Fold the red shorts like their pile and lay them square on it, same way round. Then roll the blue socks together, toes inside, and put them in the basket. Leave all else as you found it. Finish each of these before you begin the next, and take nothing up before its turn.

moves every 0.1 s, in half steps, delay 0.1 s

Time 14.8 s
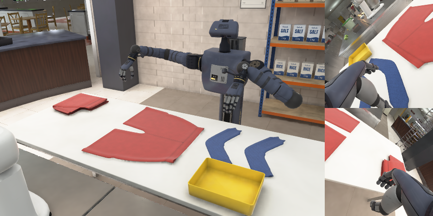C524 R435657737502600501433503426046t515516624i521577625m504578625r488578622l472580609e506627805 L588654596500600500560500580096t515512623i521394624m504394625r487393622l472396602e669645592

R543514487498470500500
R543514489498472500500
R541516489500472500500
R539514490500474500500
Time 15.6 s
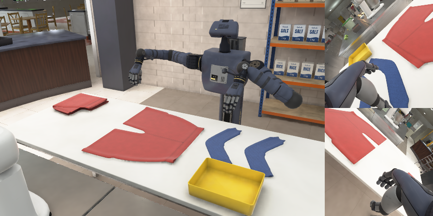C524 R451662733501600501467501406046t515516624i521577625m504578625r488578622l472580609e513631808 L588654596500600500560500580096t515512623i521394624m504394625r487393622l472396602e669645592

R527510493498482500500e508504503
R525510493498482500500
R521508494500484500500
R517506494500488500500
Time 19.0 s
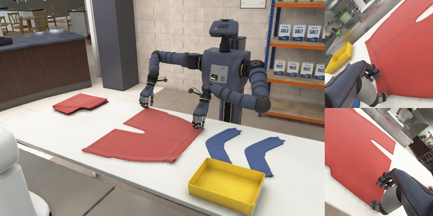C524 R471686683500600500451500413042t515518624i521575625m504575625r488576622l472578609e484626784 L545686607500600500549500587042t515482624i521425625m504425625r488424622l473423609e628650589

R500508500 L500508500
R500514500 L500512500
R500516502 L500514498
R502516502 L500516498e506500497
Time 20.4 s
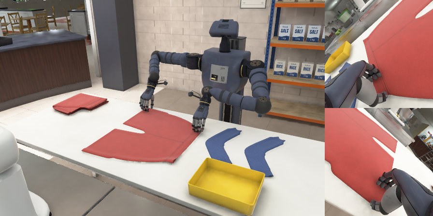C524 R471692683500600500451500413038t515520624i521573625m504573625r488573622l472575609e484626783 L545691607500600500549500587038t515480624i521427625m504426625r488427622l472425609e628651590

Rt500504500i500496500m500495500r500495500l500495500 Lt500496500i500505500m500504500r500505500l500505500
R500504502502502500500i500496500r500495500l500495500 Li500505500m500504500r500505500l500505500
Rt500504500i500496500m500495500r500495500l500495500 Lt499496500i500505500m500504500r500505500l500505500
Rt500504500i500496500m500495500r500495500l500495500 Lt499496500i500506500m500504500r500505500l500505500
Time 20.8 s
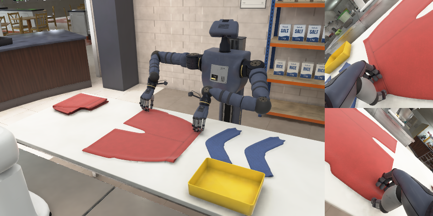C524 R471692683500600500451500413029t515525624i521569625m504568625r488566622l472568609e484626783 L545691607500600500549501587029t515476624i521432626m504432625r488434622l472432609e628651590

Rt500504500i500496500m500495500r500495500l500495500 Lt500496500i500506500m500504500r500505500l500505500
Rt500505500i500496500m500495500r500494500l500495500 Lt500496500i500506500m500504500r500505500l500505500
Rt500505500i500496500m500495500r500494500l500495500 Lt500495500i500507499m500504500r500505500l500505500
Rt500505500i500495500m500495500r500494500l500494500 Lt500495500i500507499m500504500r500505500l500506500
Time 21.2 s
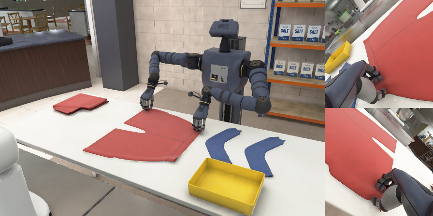C524 R471692683500600500451500413022t515528625i521565625m504564626r488560622l472562609e484626783 L545691607500600500549501587021t515473624i521436626m504436625r488439622l472438609e628651590

Rt499505500i500495500m500494500r500494500l500494500 Lt500495500i500507499m500504500r500505500l500506500
Rt499506500i500495500m500494500r500494500l501494500 Lt500495500i500506500m500504501r500505500l500506500
Rt500506500i500495500m500494500r500494500l501494500 Lt500494500i500506500m500504501r500505500l500506500
Rt500507500i500494500m500494500r500494500l500494500 Lt499494499i500507499m500505500r500506500l500506500
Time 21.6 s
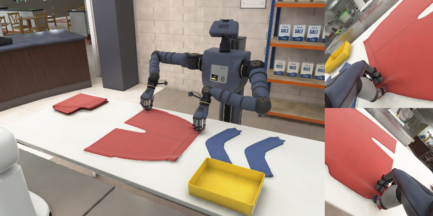C524 R471691683500600500451500413012t515533625i521560626m504559626r488553622l472555609e484626783 L545691607500600500549500587012t516468625i521442626m504441625r488446622l472445609e628651590

Rt500507500i500494500m500494500l500495500 Lt499493499i500508499m500506499r500506500l501505500
Rt500507499i500494499m500494499r500497499 Lt499493500i500508499m500506500r500505500
Rt500509499i500493499m500498499 Lt499498499i499504499m500505500
Rt500505499i500494499 Li499502499m500505500
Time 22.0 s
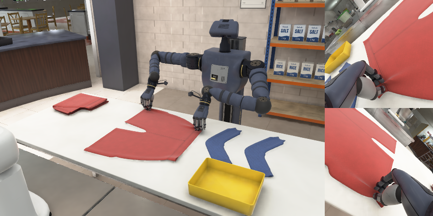C524 R471691683500600500451500413002t515537626i521554626m504555627r487548622l472549610e484626783 L545691607500600500549500587005t516466626i522446627m504446626r487452622l473451610e628651590

Rt500504499i500494499 Lm500506499
Rt501513496i499494498m500495498 Lt500487497i499507498m500503498
Rt503530488i498486494m500491496 Lt503470489i499516494m500506496
Rt506544476i497478488m501487493 Lt505457478i498524488m501510493
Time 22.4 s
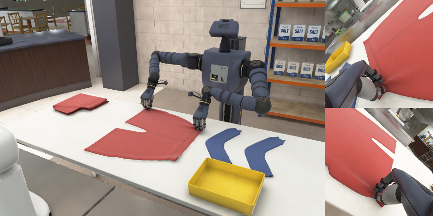C524 R471691683500600500451500413001t515538626i521553626m504555626r487547621l472549609e484626783 L545691607500600500549500587003t515466625i521447626m504449626r488453622l473451610e628651590

Rt507546471i498475486m501486492 Lt506454474i497525487m501512493
Rt507545472
Ri497474487
R498506500m501486493 Li497526486
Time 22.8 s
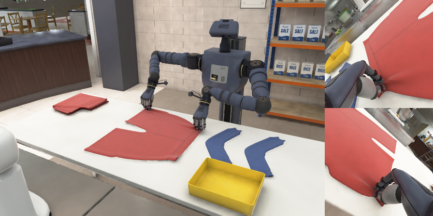C524 R471691683500600500451500413000t514542625i521554626m504555626r487547621l472549609e484626783 L545691607500600500549500587000t516463625i521448626m507449625r488453622l473451610e628651590

hold
R498504500
R496494498 L500500498
R495480494 L500494496
R493468491 L500488496
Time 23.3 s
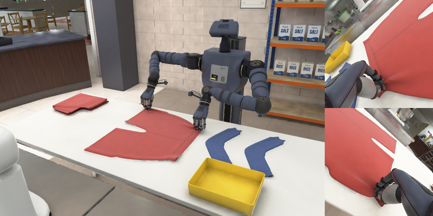C524 R470688682500600500450500413000t514542625i522554626m504554626r487547621l472549609e484626783 L545690607500600500549500587000t516463625i522447626m507448625r488453622l473451610e628651590

R492460487 L500484496
R492456485 L499480494
R490452481 L499476492
R489448477 L497474492
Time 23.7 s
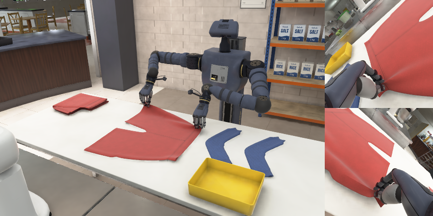C524 R469680679500600500450500413000t514542625i522554626m504554626r487547621l472549609e482625781 L545686606500600500549500587000t516463625i522447626m507448625r488453622l473451610e628649589

R487446473 L497474492
R485446470 L497474490
R484446466 L497474488
R482448462 L494474487
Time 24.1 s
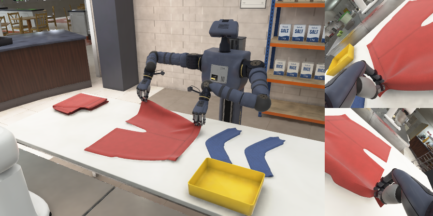C524 R465669672500600500451500413000t514542625i522554626m504554626r487547621l472549609e478624774 L544681603500600500549500587000t516463625i522447626m507448625r488453622l473451610e627646588

R479448460e481484458 L494474487
R479450458e481480456 L494474487
R479450456 L494474485
R479454454 L494476483
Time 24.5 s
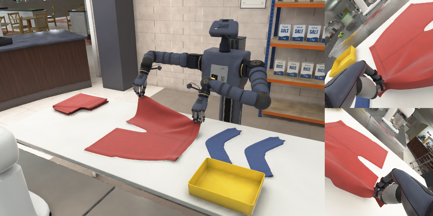C524 R461658663500600500451501413000t514542625i522554626m504554626r487547621l472549609e474621764 L542675600500600500549500587000t516463625i522447626m507448625r488453622l473451610e626643588

R479456454 L494478483
R479460456 L492478483
R479464456 L492478485
R479468458t507543473 L494482485
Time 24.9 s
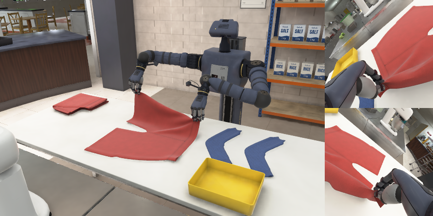C524 R456649654500600501451501413000t514542624i522554626m504554626r487547621l472549609e471617753 L541670597500600500549500587000t516463625i522447626m507448625r488453622l473451610e626641587

R481470460 L494484485
R482474464 L494486487e498486498
R485476470 L495486489e498488498
R487480473e499484472 L497490488e502490498
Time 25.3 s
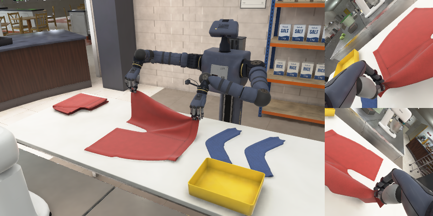C524 R452643646500600501451501413000t514542624i522554626m504554626r487547621l472549609e470615744 L539667594500600500549500587000t516463625i522447626m507448625r488453622l473451610e625638587

R490486479 L497492492
R495492489 L499494494
hold
hold
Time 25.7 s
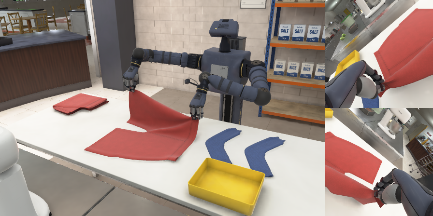C524 R451641643500600500451501413000t514542624i522554626m504554626r487547621l472549609e469613741 L539666592500600500549500587000t516463625i522447626m507448625r488453622l473451610e625637587

hold
R500498500
hold
hold
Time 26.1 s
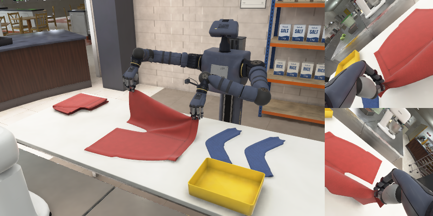C524 R451641643500600500451500413000t514542624i522554626m504554626r487547621l472549609e469613741 L539666592500600500549500587000t516463625i522447626m507448625r488453622l473451610e625637587

hold
hold
hold
hold
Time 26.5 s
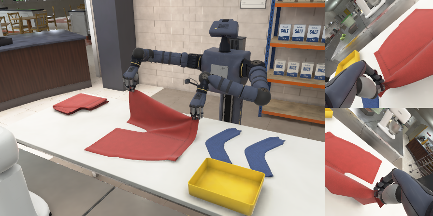C524 R451641643500600500451500413000t514542624i522554626m504554626r487547621l472549609e469613741 L539666592500600500549500587000t516463625i522447626m507448625r488453622l473451610e625637587

hold
B501500500
B509500500
B523500500
B537500500
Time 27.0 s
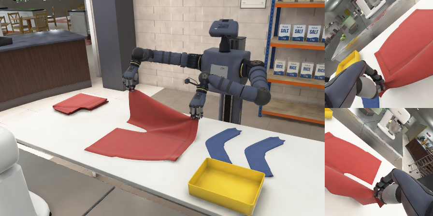C524 R449640640500600500451500413000t514542624i522554626m504554626r487547621l472549609e467613738 L537665590500600500549501587000t516463625i522447626m507448625r488453622l473451609e623637583

B549500500
B556500500
B558500500
B555500500
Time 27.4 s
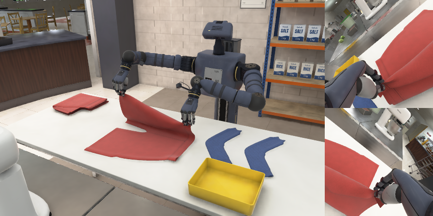C524 R434641621500600500451500413000t514542624i522554626m504554626r487547621l472549609e453613720 L522666570500600500549500587000t516463625i522447626m507448625r488453622l473451610e609637565

B549500500
B539500500
L502498504 B525500500
hold
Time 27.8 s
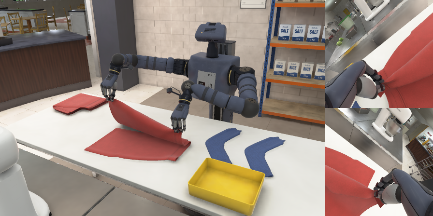C524 R423642606500600501451501413000t514542624i522554626m504554626r487547621l472549609e443613706 L512667556501600500549499587000t516463625i522447626m507448625r488453622l473451610e599637552

hold
B500500500
hold
hold
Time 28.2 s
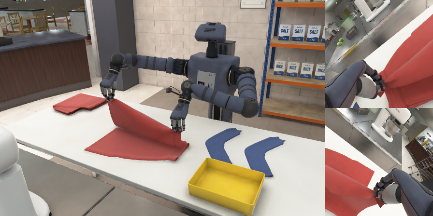C524 R424641607500600500451500413000t514542624i522554626m504554626r487547621l472549609e442613706 L512666557500600500549500587000t516463625i522447626m507448625r488453622l473451610e598637551

hold
hold
hold
hold
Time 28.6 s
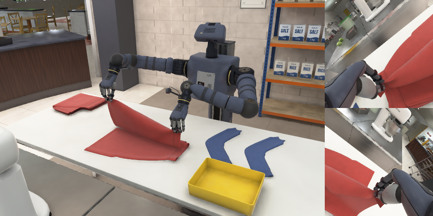C524 R424641607500600500451500413000t514542624i522554626m504554626r487547621l472549609e442613706 L512666557500600500549500587000t516463625i522447626m507448625r488453622l473451610e598637551

hold
hold
hold
hold
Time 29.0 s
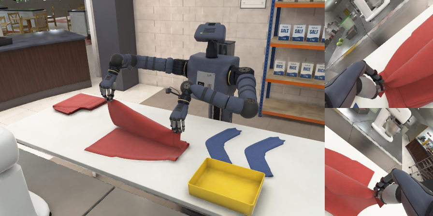C524 R424641607500600500451500413000t514542624i522554626m504554626r487547621l472549609e442613706 L512666557500600500549500587000t516463625i522447626m507448625r488453622l473451610e598637551

hold
hold
hold
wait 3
R497506492 L500502498
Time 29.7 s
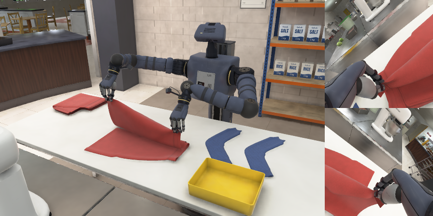C524 R424641607500600500451500413000t514542624i522554626m504554626r487547621l472549609e442613706 L512666557500600500549500587000t516463625i522447626m507448625r488453622l473451610e598637551

R494512485 L499506494
R492516481 L499508492
R491518477 L501510490
R489522473 L501510490
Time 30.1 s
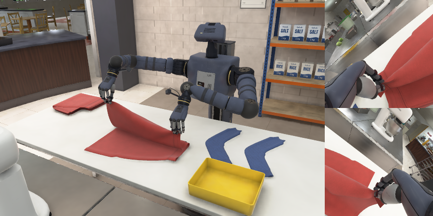C524 R422645603500600500451500413000t514542624i522554626m504554626r487547621l472549609e442614702 L512668555500600500549500587000t516463625i522447626m507448625r488453622l473451610e599638551

R489526471 L499512490
R488528469 L499514488
R486530467 L500514486
R486534467 L500514486
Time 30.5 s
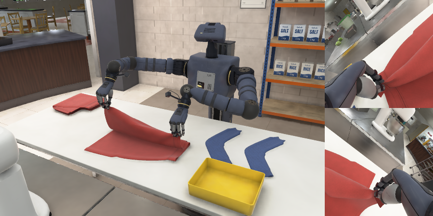C524 R419651596500600501451501413000t514542624i522554626m504554626r487547621l472549609e442616696 L511671553500600500549500587000t516463625i522447626m507448625r488453622l473451610e600639551

R486534465 L499516488
R486538465 L499518488
R486538465 L499518488
R486540465 L499518488
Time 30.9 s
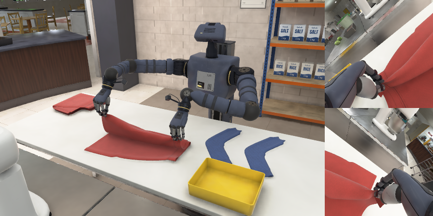C524 R416659589500600501451501413000t514542624i522554626m504554626r487547621l472549609e442619688 L511675550500600500549500587000t516463625i522447626m507448625r488453622l473451610e601641551

R486540467e504512465 L499518488
R486542467e506510467 L499518490
R486542467 L499518490
R487542469 L499520490
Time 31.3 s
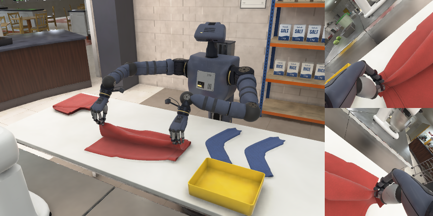C524 R413668581500600501451501413000t514542624i522554626m504554626r487547621l472549609e444622680 L511679547500600500549500587000t516463625i522447626m507448625r488453622l473451610e601643552

R489540471 L497518490
R489540475 L499520492
R489538477 L499518494
R492538479498500502500 L499514494
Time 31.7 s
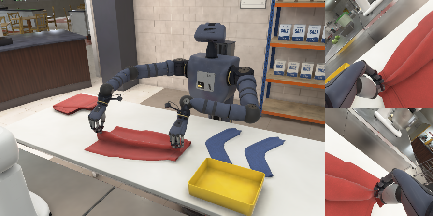C524 R410677576500600500451501413000t514542624i522554626m504554626r487547621l472549609e446626673 L510683546500600500549500587000t516463625i522447626m507448625r488453622l473451610e602645552

R492536481 L499514494
R492532483 L499514494
R494528485 L499512494
R494526487 L500510496
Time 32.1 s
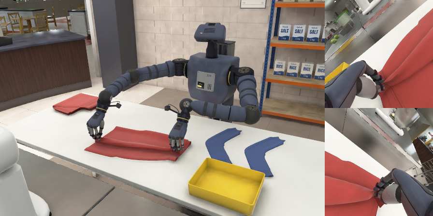C524 R408684572500600500451500413000t514542624i522554626m504554626r487547621l472549609e448630668 L510686544500600500549500587000t516463625i522447626m507448625r488453622l473451610e602646552

R497520490 L500508498
R498510496 L500506500
hold
R500500500
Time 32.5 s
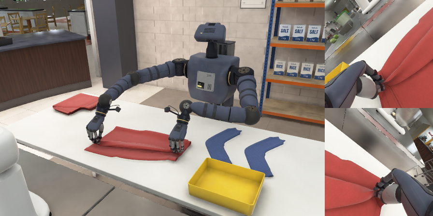C524 R408687570499600500451500413000t514542624i522554626m504554626r487547621l472549609e449632666 L510687544500600500549500587000t516463625i522447626m507448625r488453622l473451610e602647553

hold
Rt507542474 Lt505457475i497526486
R498500498t505530484i498483492m501493496r499506501l499505501 L500500498t503469485i498517492m498506496r499494500l498495500
R497500494498500500500t502503496i499503498m501506498r500512501l498514501 L497500494t500493496i499498498m497492499r499487500l498488501
R497502494t501483500i499514499m500513499r500521501l499521500 L497500492t499512499i500485499m499487499r500483500l499479500
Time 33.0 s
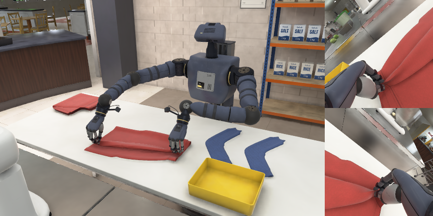C524 R408687570499600499451499413000t514542624i522555626m504556625r487553622l471554610e449632665 L509687543500600500549500587002t516462624i521445626m505446625r487447622l471446610e602647553

R497502494498500500500t501480500i498516499m500515500l500515499 L497502494t499516500i500483499m498485500r500483500l501482500e500492498
R495502494t501479501i499514500r500511499l501507499 L497502494498500502500t499518501i500485499m499487501r501488500l501490499
R497502494498500500500t500492500i500505500l501505499 L495500494t499508501i500495500m499494501l501495499
R497502494498500502500t500499500m500501500 L497502494t500501500
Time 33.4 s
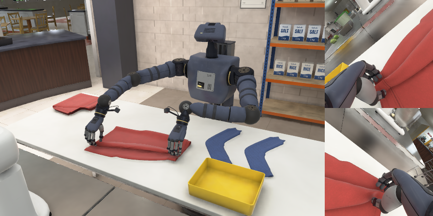C524 R407688568499600498451498413034t515522624i521571625m504571625r487570622l472570609e450633664 L509688542499600499549501587035t515478624i521428625m504429625r488430622l472429609e602646552

R497500492498500502500m500499500l501503500 L495502494t500498500i500502501
R495500489494500503500i500499500 L495500491
R492500485492500503500 L492498485498500500500i500501500
R490500485492500505500 L490498483
